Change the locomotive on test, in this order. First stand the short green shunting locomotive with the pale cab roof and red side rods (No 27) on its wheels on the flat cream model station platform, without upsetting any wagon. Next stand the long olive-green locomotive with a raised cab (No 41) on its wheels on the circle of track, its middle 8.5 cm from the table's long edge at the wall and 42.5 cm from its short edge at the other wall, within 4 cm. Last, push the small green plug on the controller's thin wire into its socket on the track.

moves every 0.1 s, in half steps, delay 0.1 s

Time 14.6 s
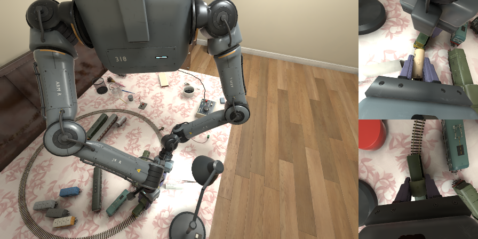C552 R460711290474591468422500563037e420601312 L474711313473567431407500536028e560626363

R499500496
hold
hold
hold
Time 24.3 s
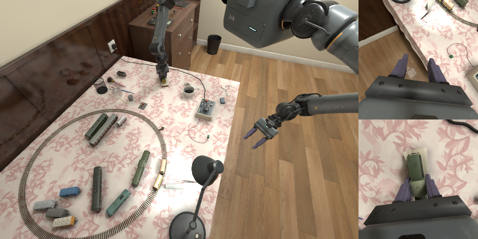C552 R467709525494595530598499522037e480580544 L588676352444577469451500587052e651571326

hold
hold
hold
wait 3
R499500498e506504507
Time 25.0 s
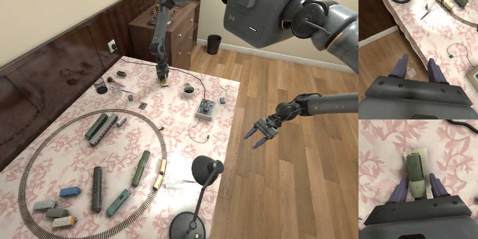C552 R467709525494595530598499522058e480581544 L588676352444577469451500587052e651571326

Re517516518
Re523520525
Re525522524
R500500500e525520522
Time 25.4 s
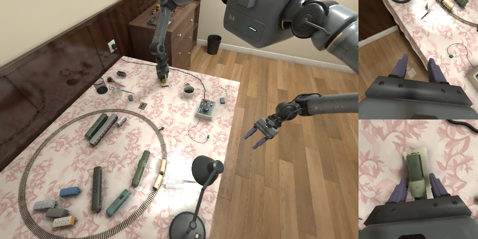C552 R467709525494595530598499522058e483583548 L588676352444577469451500587052e651571326

Re524520520
Re524520518
Re525522516
Re525520516
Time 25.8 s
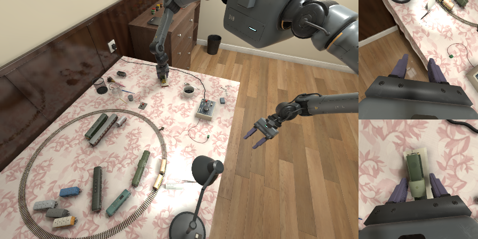C552 R467709525494595530598499522058e488588552 L588676352444577469451500587052e651571326

Re525520514
Re526522514
Re528524513
Re528524511
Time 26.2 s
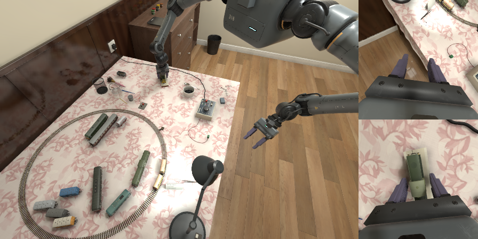C552 R467709525494595530598499522058e494593555 L588676352444577469451500587052e651571326

Re530524511
Re531526508
Re533526508
Re535528505
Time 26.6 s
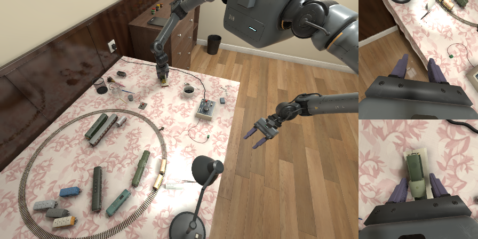C552 R467709525494595530598499522058e500599557 L588676352444577469451500587052e651571326

Re535528505
Re536530503
Re539532500
Re541532497
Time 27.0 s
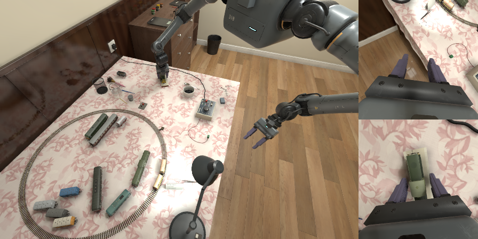C552 R467709525494595530598499522058e508605558 L588676352444577469451500587052e651571326

Re542532495
Re543534490
Re544534488
Re546534486
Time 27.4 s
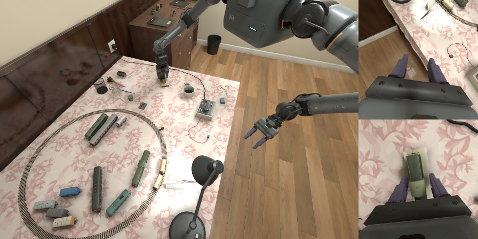C552 R467709525494595530598499522058e517613556 L588676352444577469451500587052e651571326

Re547534483
Re547532481
Re544530480
Re544528478
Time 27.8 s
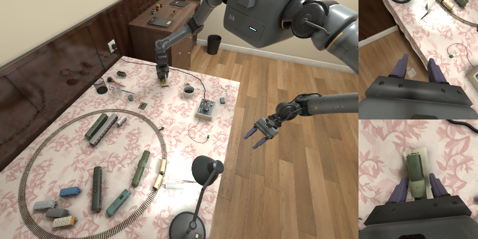C552 R467709525494595530598499522058e527620552 L588676352444577469451500587052e651571326

R499486496e539526475
R502462491e536528463
R503440481501498502500e550544433
R508428469501492504500e572556391
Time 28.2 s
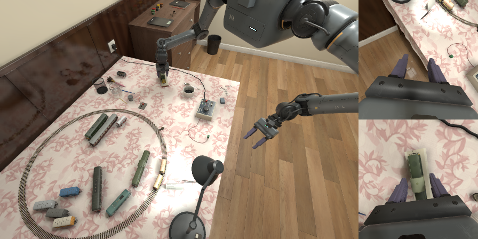C552 R467703523493595530598500522058e536626545 L588676352444577469451500587052e651571326

R520440457503482505500e569538417
R527466445504474507500e540502504
R525484439505468511500e509476566
R528492436505466511500e481466584
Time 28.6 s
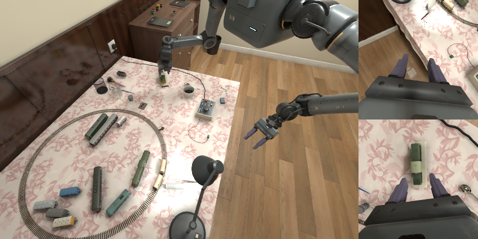C552 R472693513484594530593504537058e550633532 L588676352444577469451500587052e651571326

R531496431503464510500
R531496430503464510500
R532496433503466510500
R532496433502466508500
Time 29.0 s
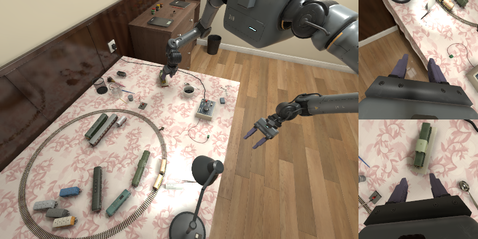C552 R478691498468591527579510560058e541625549 L588676352444577469451500587052e651571326

R534496433502466508500
R533496431502466508500
R532496435503466510500
R532494435503466510500
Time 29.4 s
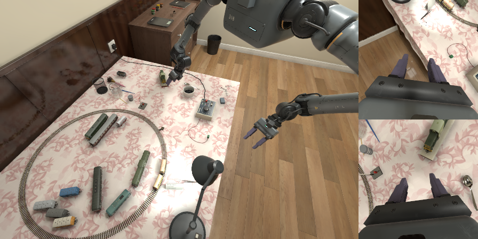C552 R485690483456588519560513579058e523618552 L588676352444577469451500587052e651571326

R530494436505466509500
R532496433504466507500
R532494433504466507500
R532492433505466509500
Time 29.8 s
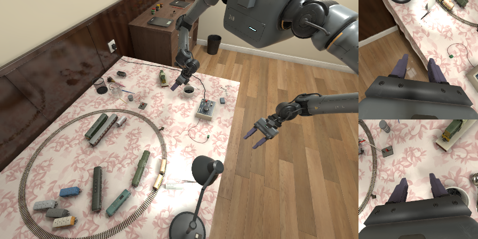C552 R492689469446584509536514592058e507616542 L588676352444577469451500587052e651571326

R534494433503466510500
R533494431503466510500
R531494431505466509500
R534494433505466509500e493514429
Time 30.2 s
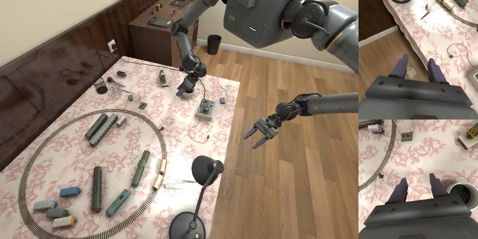C552 R499687453439579496509513599058e500618528 L588676352444577469451500587052e651571326

R534494433505466509500e491506428
R535492430503468510500e482496426
R533492431503468510500
R536494432505466509500e483488422
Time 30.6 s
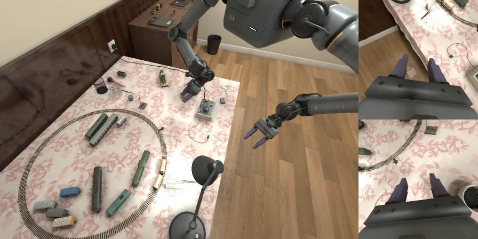C552 R507686438436574481483510598058e497619511 L588676352444577469451500587052e651571326

R536494432505466509500e482482420
R534494433505466509500
R534494435504468507500
R535494437502468508500
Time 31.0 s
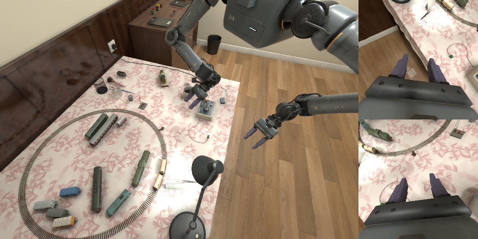C552 R515684423437571467457504590058e494616493 L588676352444577469451500587052e651571326

R529494447502474508500
R521496461503482505500e495476450
R513498478502488501500e494480469
Re498490484
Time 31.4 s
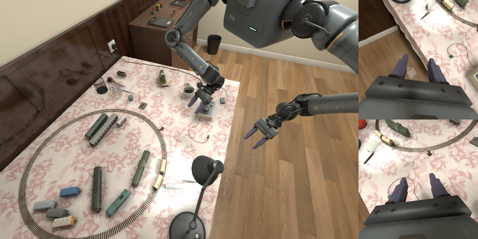C552 R520683413440568458442500581058e493610478 L588676352444577469451500587052e651571326

hold
R500500500500500500500
R500500500
B502499502
B507495507
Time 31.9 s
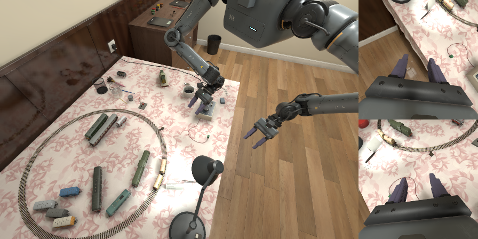C552 R521683412441568457441500581058e493609476 L588676352444577469451500587052e651571326

B514490515
B521485522
B528480529
B534476536
